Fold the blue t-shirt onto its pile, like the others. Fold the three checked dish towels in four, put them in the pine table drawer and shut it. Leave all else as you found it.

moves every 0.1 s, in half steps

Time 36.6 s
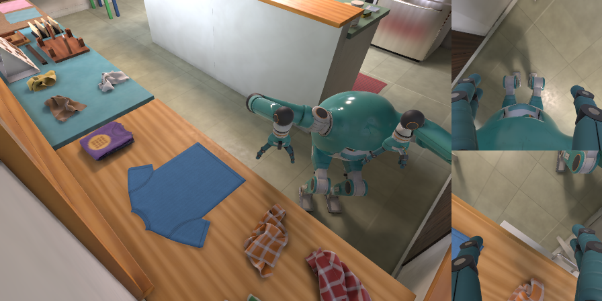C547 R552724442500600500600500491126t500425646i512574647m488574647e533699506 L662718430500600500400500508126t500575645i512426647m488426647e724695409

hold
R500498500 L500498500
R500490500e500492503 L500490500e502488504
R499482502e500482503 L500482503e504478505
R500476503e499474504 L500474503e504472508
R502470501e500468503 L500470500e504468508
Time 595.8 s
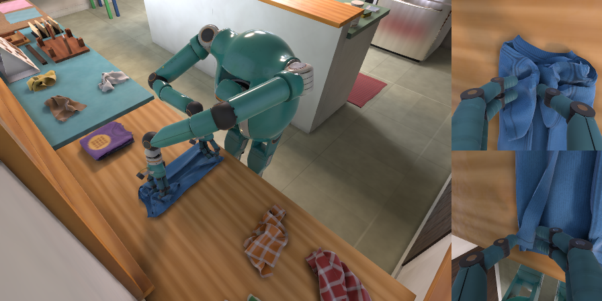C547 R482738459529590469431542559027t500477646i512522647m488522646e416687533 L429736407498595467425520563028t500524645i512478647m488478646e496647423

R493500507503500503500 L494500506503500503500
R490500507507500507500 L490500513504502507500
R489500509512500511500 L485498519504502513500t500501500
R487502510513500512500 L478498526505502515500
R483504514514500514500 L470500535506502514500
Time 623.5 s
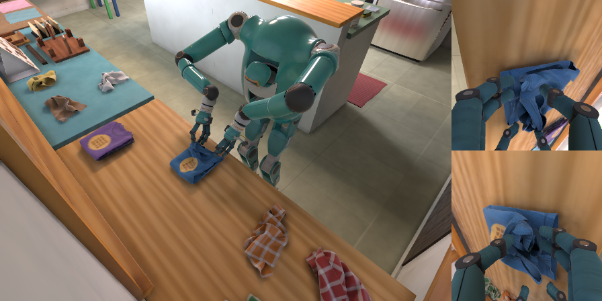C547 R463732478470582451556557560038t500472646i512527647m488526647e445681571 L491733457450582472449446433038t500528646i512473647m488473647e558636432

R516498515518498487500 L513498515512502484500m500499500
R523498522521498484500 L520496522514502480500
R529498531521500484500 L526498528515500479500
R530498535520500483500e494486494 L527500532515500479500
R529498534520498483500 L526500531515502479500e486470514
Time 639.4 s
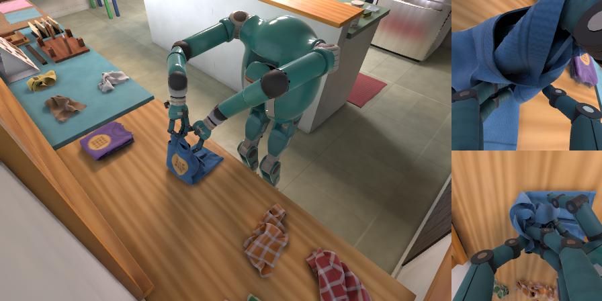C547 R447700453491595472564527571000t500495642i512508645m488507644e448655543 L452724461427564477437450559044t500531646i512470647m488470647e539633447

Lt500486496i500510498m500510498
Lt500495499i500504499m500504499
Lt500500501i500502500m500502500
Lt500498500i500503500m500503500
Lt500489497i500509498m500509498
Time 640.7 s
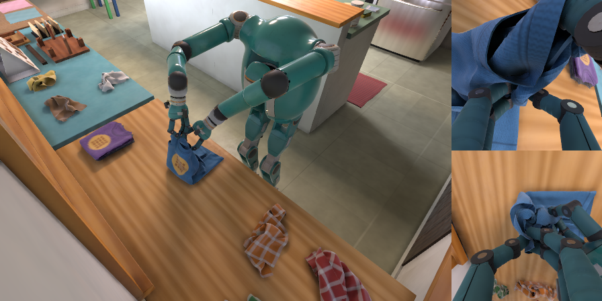C547 R447700453491595472564527571000t500495642i512508645m488507644e448655543 L452724461427564477437450559000t500503639i512491644m488493644e539633447

Lt500485492i500517493m500515493
Lt500484491
Li500518492m500516493
Lt500484491
Lm500516492
Lt500483490i500519491
Lm500516491
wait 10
L503500503
L507502504501500499500
L509502506
L509502506501500499500
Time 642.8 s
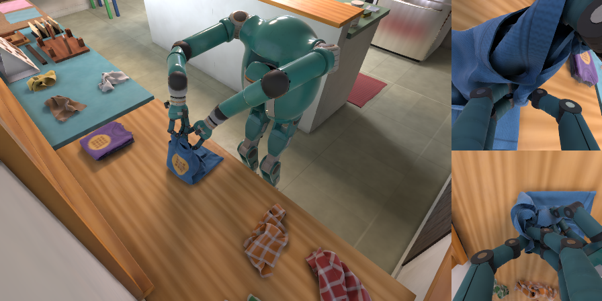C547 R447700453491595472564527571000t500495642i512508645m488507644e448655543 L453724461427565477437450559000t500502640i512491645m488494644e540633446

L510502507
L510502507501502499500
L509502508
L507502507501500499500
L510502507503500497500e499492504
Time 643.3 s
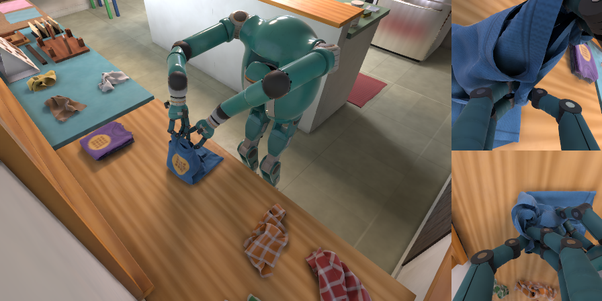C547 R447700453491595472564527571000t500495642i512508645m488507644e448655543 L455724463428566478437450559000t500502640i512491645m488494644e540633446

L510500507
L510500507
L509504506501500499500
L509502506
L509500506501500499500
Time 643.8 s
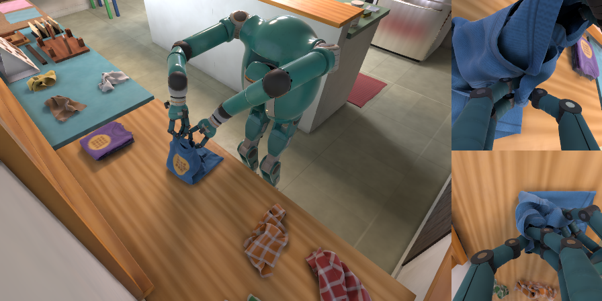C547 R447700453491595472564527571000t500495642i512508645m488507644e448655543 L458725465429567480436450558000t500502640i512491645m488494644e541632446

L509500506501500499500
L509500506501500499500
L510502507
L507502507501502499500
L507502507
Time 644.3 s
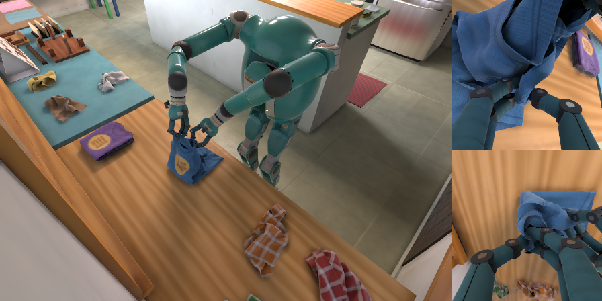C547 R447700453491595472564527571000t500495642i512508645m488507644e448655543 L460725467430568481436450558000t500502640i512491645m488494644e541632445

L509500506501500499500
L510502507
L510502507501500499500
L510502507
L509502506501500499500e497492503
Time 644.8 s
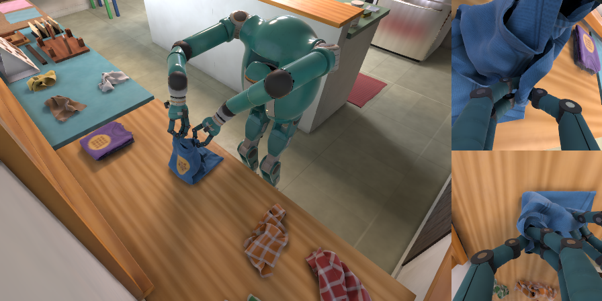C547 R447700453491595472564527571000t500495642i512508645m488507644e448655543 L463725468430569482435450558000t500502640i512491645m488494644e542631444

L510502507503502497500e497492503
L509500508
L509500506501500499500
L509502506
L510502507501500499500
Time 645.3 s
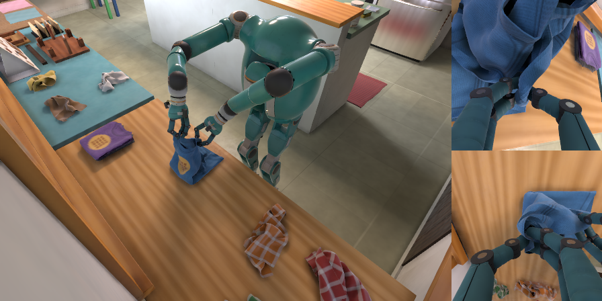C547 R447700453491595472564527571000t500495642i512508645m488507644e448655543 L465726470431571483435450557000t500502640i512491645m488494644e542630444

L510502507
L509502506501500499500
L509502506
hold
hold
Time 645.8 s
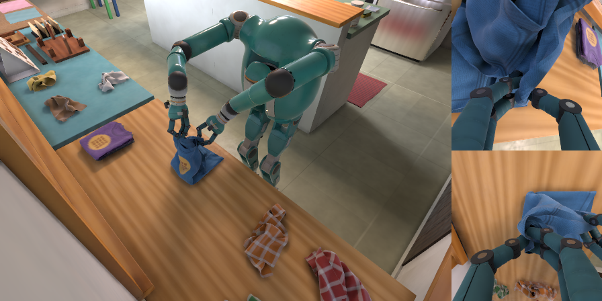C547 R447700453491595472564527571000t500495642i512508645m488507644e448655543 L468726472432571484434450557000t500502640i512491645m488494644e542630444

hold
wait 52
L504502499501500499500
L508502497503500497500
L510502496504500499500
L508502494
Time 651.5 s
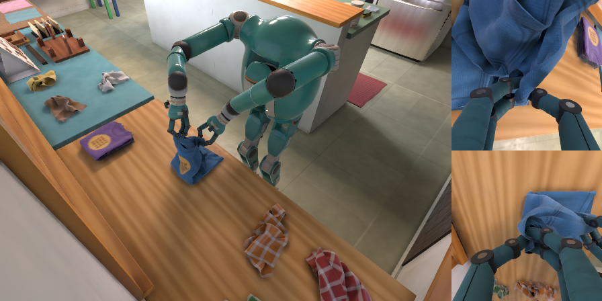C547 R447700453491595472564527571000t500495642i512508645m488507644e448655543 L469727471433573485434450556000t500502640i512491645m488494644e544630443

L508504494503498500500e514510486
L510502496504498499500e515510484
L511502494
L511504494503500500500
L508502494503498500500
